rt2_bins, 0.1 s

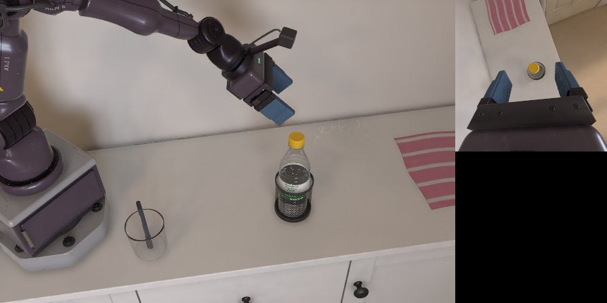R 377 328 1114, 57 39 -72, 57 -82 0, 80. Camera 740 -250 1646, -47 54 -70, 79 61 -5

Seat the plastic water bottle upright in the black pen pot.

1 128 128 128 128 128 128 39
